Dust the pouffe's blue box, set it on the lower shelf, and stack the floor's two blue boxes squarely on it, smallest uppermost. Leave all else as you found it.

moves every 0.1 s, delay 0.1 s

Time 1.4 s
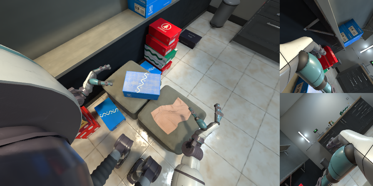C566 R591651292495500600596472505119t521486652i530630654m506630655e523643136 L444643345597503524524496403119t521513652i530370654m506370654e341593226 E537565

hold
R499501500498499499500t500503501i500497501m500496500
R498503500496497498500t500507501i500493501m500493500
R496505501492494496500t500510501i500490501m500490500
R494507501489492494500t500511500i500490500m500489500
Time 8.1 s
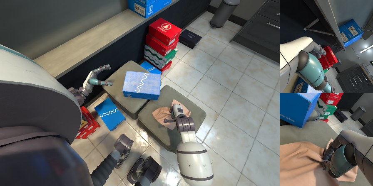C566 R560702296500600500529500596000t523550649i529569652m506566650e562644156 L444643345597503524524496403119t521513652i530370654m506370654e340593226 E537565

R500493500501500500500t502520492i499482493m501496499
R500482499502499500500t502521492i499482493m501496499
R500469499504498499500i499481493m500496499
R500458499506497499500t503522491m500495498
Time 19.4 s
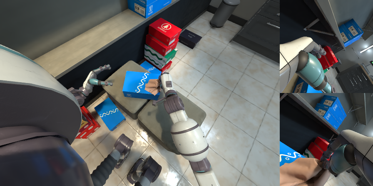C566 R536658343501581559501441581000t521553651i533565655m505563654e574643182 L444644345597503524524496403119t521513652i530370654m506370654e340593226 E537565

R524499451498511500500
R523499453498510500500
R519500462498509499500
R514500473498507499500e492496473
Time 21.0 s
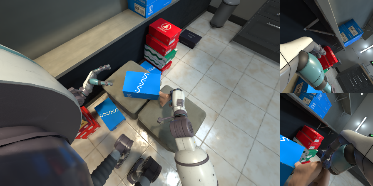C566 R550656315512583554518444581000t521553651i533565655m505563654e568641154 L444644345597503524524496403119t521513652i530370654m506370654e341593226 E537565

hold
hold
hold
hold
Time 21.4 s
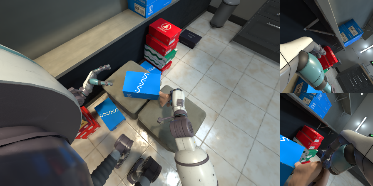C566 R550656315512583554518444581000t521553651i533565655m505563654e568641154 L444644345597503524524496403119t521513652i530370654m506370654e341593226 E537565

hold
hold
hold
hold
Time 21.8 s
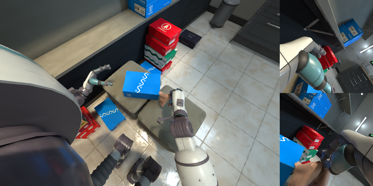C566 R550656315512583554518444581000t521553651i533565655m505563654e568641154 L444644345597503524524496403119t521513652i530370654m506370654e341593226 E537565

hold
hold
hold
hold
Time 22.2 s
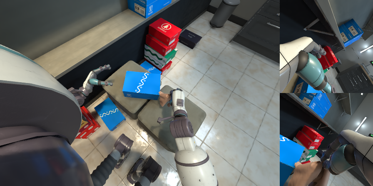C566 R550656315512583554518444581000t521553651i533565655m505563654e568641154 L444644345597503524524496403119t521513652i530370654m506370654e341593226 E537565

hold
hold
hold
hold
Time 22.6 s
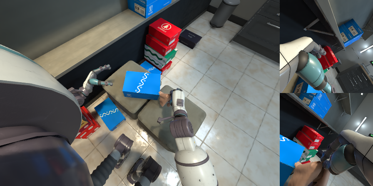C566 R550656315512583554518444581000t521553651i533565655m505563654e568641154 L444644345597503524524496403119t521513652i530370654m506370654e341593226 E537565

hold
hold
hold
hold
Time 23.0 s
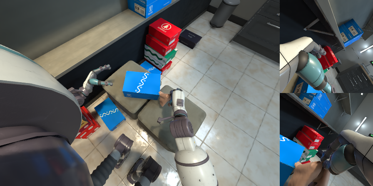C566 R550656315512583554518444581000t521553651i533565655m505563654e568641154 L444644345597503524524496403119t521513652i530370654m506370654e341593226 E537565

hold
hold
hold
hold
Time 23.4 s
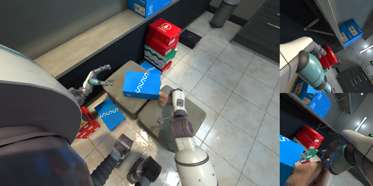C566 R550656315512583554518444581000t521553651i533565655m505563654e568641154 L444644345597503524524496403119t521513652i530370654m506370654e341593226 E537565

hold
hold
hold
hold
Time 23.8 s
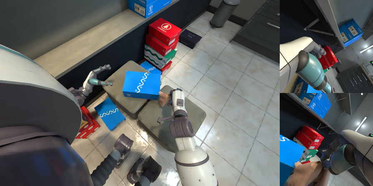C566 R550656315512583554518444581000t521553651i533565655m505563654e568641154 L444644345597503524524496403119t521513652i530370654m506370654e341593226 E537565

hold
hold
hold
hold
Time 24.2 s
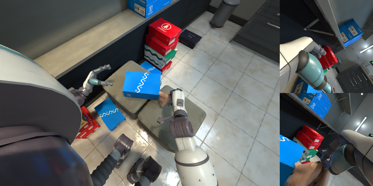C566 R550656315512583554518444581000t521553651i533565655m505563654e568641154 L444644345597503524524496403119t521513652i530370654m506370654e341593226 E537565

hold
hold
R503506493500502500500
R507514486500503500500
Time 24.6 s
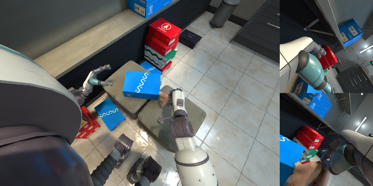C566 R550656315512583554518444581000t521553651i533565655m505563654e568641154 L444644345597503524524496403119t521513652i530370654m506370654e341593226 E537565

R510523478499504500500
R512529474499505500500
R512537475e480496472
R510543479500502500500e481496477
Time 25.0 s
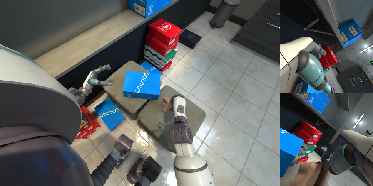C566 R554665307515584553523445581000t521553651i533565655m505563654e561640144 L444644345597503524524496403119t521513652i530370654m506370654e340593226 E537565

R510546481e479498481
R509546482e476499484
R508541481
R508535482
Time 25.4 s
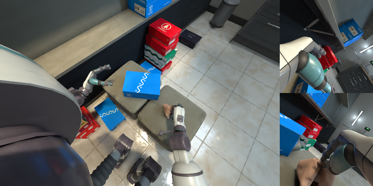C566 R559683299516584553524445580000t521553651i533565655m505563654e553639135 L444643345597503524524496403119t521513652i530370654m506370654e340593226 E537565

R508528484
R507521487
R504512492
hold
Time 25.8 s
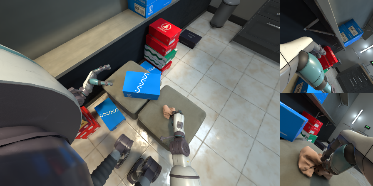C566 R562696292516584553524445580000t521553651i533566655m505563654e545639131 L444644345597503524524496403119t521513652i530370654m506370654e341593226 E537565

hold
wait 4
Rt503517492i496484493m501496497
R500499500t501497499i497503499m501510500
Rt500480502i499518500m501522501
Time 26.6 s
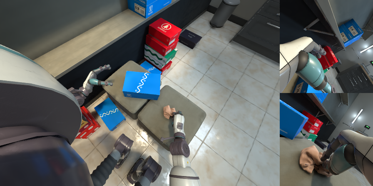C566 R562697291516584552524445580000t521553651i533566655m505564654e544639130 L444644345597503524524496403119t521513652i530370654m506370654e341593226 E537565

Rt501476503i499521500
Rt501478502i498519499m500515501
Rt500490500i498508499
Rt500498500m500502500
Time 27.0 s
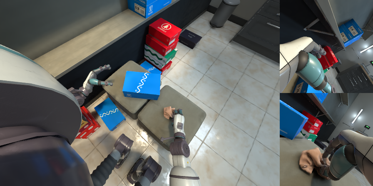C566 R562697291516584552524445580034t521531654i531585655m506585655e544639130 L444644345597503524524496403119t521513652i530370654m506370654e341593226 E537565

hold
Ri500499500
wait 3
R500499500
hold
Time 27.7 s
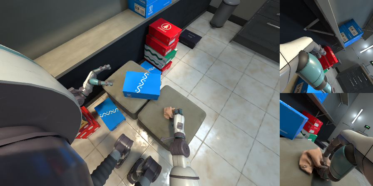C566 R562697291516584552524445580038t521529654i530587654m506587655e544639130 L444644345597503524524496403119t521513652i530370654m506370654e341593226 E537565

R500498500
R500497500
R500491500
R500484500
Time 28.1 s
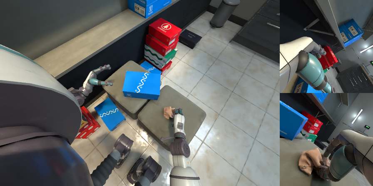C566 R562696291516584552524445580038t521529654i530587654m506587655e544638130 L444644345597503524524496403119t521513652i530370654m506370654e341593226 E537565

R500475500
R500467500e528491495
R501461500
R500461501
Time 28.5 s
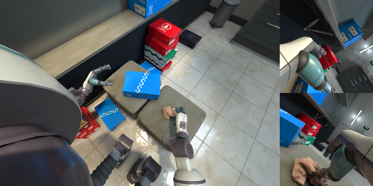C566 R562684291516584552524445580038t521529654i530587654m506587655e552636128 L444643345597503524524496403119t521513652i530370654m506370654e341593226 E537565

R500468501
R500476500
R500486500
hold
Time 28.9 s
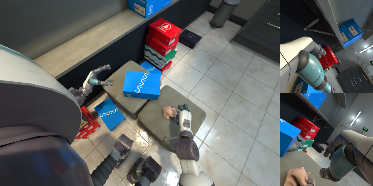C566 R562671291516584552524445580038t521529654i530587654m506587655e561633127 L444643345597503524524496403119t521513652i530370654m506370654e341593226 E537565

hold
hold
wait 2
Lt500503499i500496498m500499499
Lt499512495i500484492m500491495
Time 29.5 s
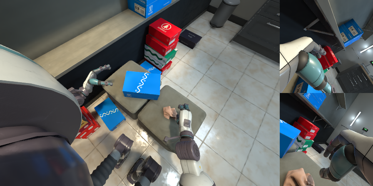C566 R562671291516584552524445580038t521529654i530587654m506587655e561632127 L444643345597503524524496403119t521514652i530370654m506370654e341593226 E537565

Lt500522487i500478486m500483489
Lt504526482i500476481m500473482
Lt499519484i500484484m500482485
Lt498510490m500491491
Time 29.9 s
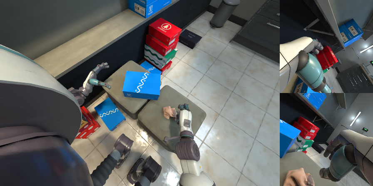C566 R562671291516584552524445580038t521529654i530587654m506587655e561632127 L444643345597503524524496403119t523538637i530346637m506348640e340593226 E537565

Lt496504495i500496496m500495494
Lt500501498
hold
Rt500494501i500509501m500503500
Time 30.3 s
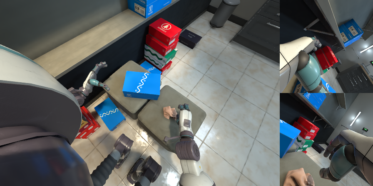C566 R562671291516584552524445580038t521529654i530587654m506587655e561632127 L444643345597503524524496403119t520544630i530340631m506340632e341593226 E537565

Rt499473501i500531498m499518500
Rt497450494i500552489m499541495
Rt499442482i500555480m500558484
Rt499455479i500542478m500549481
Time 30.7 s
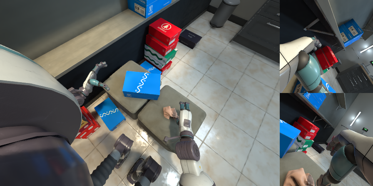C566 R562671291516584552524445580109t520492653i530628649m505616653e561632127 L444643345597503524524496403119t521544630i530340631m506340632e341593226 E537565

Rt500475482m501528485
Rt502489489i500510493m500514490
Rm500508494
hold
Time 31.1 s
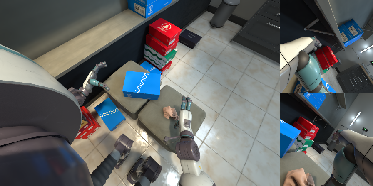C566 R562671291516584553524445580119t521457631i530659631m506657634e561632127 L444643345597503524524496403119t521544630i530340631m506340632e341593226 E537565

hold
R499500501499501503500 L502500499499499500500
R497499502498502506500 L504500497498498501500
R495499503497503510500 L506500495496498502500
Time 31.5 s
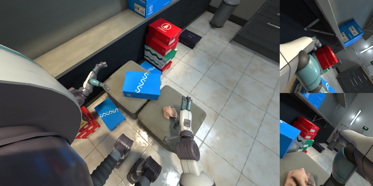C566 R562671291514585552526447580119t521456630i530660630m506660631e562632128 L445644345597503525525495403119t521544630i530340631m506340632e341593225 E537565

R494499504495503514500 L507500493495497502500
R493499504494504516500e518500513 L509501492494496503500
R492499504495504516500e515501512 L511501491493495503500
R492499504495504517500e510502512 L512500489492495503500
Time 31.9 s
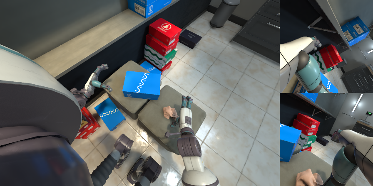C566 R558671293499589545540459582119t522456630i530660630m506661631e567633132 L448644342595509529530488405119t521544630i530340631m506340632e346597216 E537565

R492499505495504517500e508502512 L512501488492494504500
R492500505495504517500e507502511 L513502488491494504500
R492500505496504517500e506502510 L513503489491495503500
R492500505496504518500e506502509 L512503489491495503500
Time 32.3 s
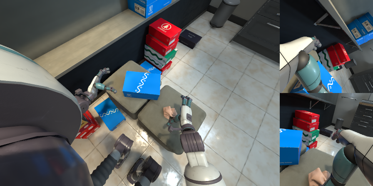C566 R554671295479589540554476581119t522456630i530660630m506661631e570634137 L453645337592517536539478410119t521544630i530340631m506340632e360605199 E537565

R491500505496504518500e505502509 L512503488491495503500
R491501505496504517500 L512504487491495503500
R492501504497504517500 L512506486491495502500
R492501505497503518500 L512507486491496501500e535507478
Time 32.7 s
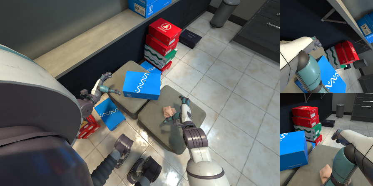C566 R549671296459583537562496578119t522456630i530660630m506661631e571635141 L458648332588526540546468417119t521544630i530340631m506340632e380613185 E537565

R491501505498503518500 L511508485490497501500e523502484
R491501505498503518500 L510511483490497501500e510497490
R490502504497503518500 L509515482490498500500e499494494
R491502505497503518500 L505519481490501498500e477488503
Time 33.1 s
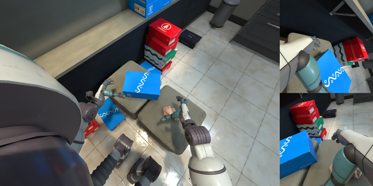C566 R544671298439571537564516575119t522456630i530660630m506661631e572635143 L463652325586532540551458425119t521544630i530340631m506340632e391614177 E537565

R491502505498503518500 L501522482492504496500e460483512
R490501505499502518500 L496524484494506495500e451479520
R490502505499502518500 L493524486496508494500e446477527
R490503505498502518500 L491522488497509494500e443476535
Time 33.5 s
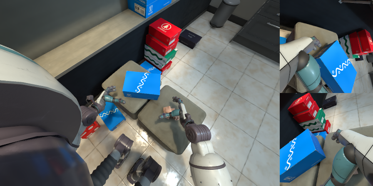C566 R539671301424553537560535572119t522456630i530660630m506661631e573636145 L463661318590531532544447428119t521544630i530340631m506340632e379608180 E537565

R489504504498501518500 L489520492499509495500e443476542
R490503505499501517500 L490517494500508496500
R491503505499501517500 L491514495500507496500
R492502504499501515500 L493511496500506497500
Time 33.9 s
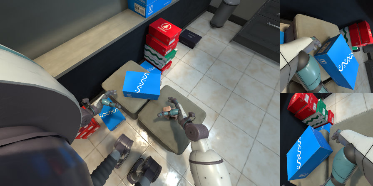C566 R534671303413533538550551570119t522456630i530660630m506661631e574637147 L459668314595524521531443424119t521544630i530340631m506340632e356598196 E537565

R494502503499501511500 L494508498500504498500
R496501501500500506500 L497505498500502499500
L499501499500501499500
R500500500500500500500 L500500500
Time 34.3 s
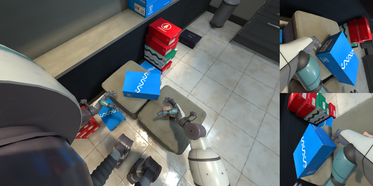C566 R532671304410521538542558570119t522456630i530660630m506661631e574637149 L457671312596521516526442422119t521544630i530340631m506340632e347593207 E537565

hold
hold
hold
Le504502494
hold
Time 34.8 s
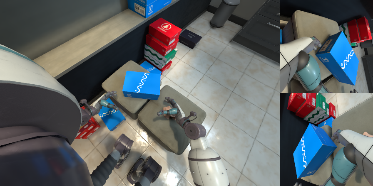C566 R532671304410521538543558569119t522456630i530660630m506661631e574637149 L457671312597521516525442422119t521544630i530340631m506340632e346592208 E537565

Le507504490
Le510506487
Le510506488
Le511506487
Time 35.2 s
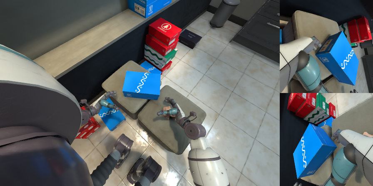C566 R532671304410521538543558569119t522456630i530660630m506661631e574637149 L457671313597521516525442422119t521544630i530340631m506340632e349594204 E537565

Le515508482
Le518510480
Le522512478
Le529514474
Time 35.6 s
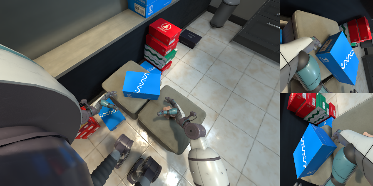C566 R532671304410521538543558569119t522456630i530660630m506661631e574637149 L457671312597521516525442422119t521544630i530340631m506340632e355597198 E537565

Le535517472
L500500501e540519471
Le545520472
Le549520473
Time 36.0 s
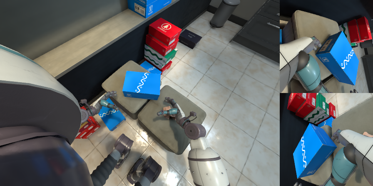C566 R532671304410521538543558569119t522456630i530660630m506661631e574637149 L457671313597521516525442422119t521544630i530340631m506340632e369604186 E537565

Le551520476
Le544516482
hold
hold
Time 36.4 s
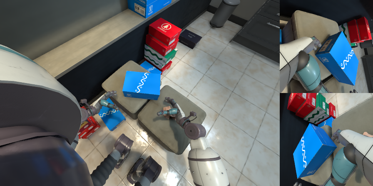C566 R532671304410521538543558569119t522456630i530660630m506661631e574637149 L457671313597521516525442422119t521544630i530340631m506340632e389612177 E537565

hold
hold
hold
R499503510 L503503511e491506512
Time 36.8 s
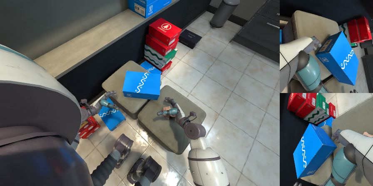C566 R532672304410521538543558569119t522456630i530660630m506661631e574637149 L457672313597521516525442422119t521544630i530340631m506340632e390613176 E537565

R498506523 L506506523e479511528
R496510537 L508510537e467514546
R496512546 L510512545e462515559
R495513548500501500500 L511512547500501501500e466515563
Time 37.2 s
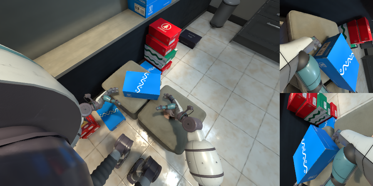C566 R531674315410521538542558570119t522456630i530660630m506661631e572641158 L460675324597520516525442422119t521544630i530340631m506340632e382616187 E537565

R494512544 L512511543e485518552
R487508532 L517507529e502517533
R478504519 L524504513e509515517
R473502509 L527501502e512512507
